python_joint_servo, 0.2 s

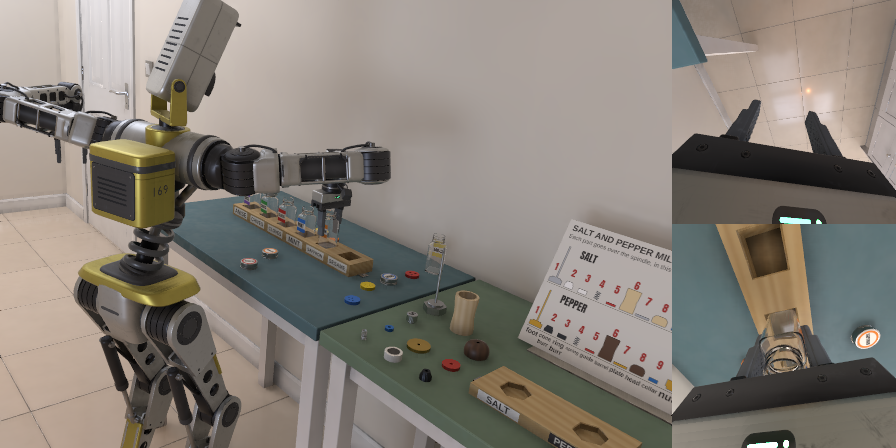R joints 100 51 -108 104 -86 79 160, 441 -236 81, 0 0 -100, -94 33 0, 46. L joints 68 117 -68 99 -80 90 -148, 215 594 163, 0 0 -100, -74 67 0, 63. Torso joints 422. Base. Camera -984 -1035 644, 83 45 -32, 50 -86 10
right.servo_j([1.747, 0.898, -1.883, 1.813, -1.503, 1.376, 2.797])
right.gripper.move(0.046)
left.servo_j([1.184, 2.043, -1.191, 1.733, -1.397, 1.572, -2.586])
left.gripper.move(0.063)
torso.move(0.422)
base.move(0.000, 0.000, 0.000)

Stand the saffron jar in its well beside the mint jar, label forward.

right.servo_j([1.717, 0.893, -1.895, 1.813, -1.538, 1.346, 2.817])
right.gripper.move(0.036)
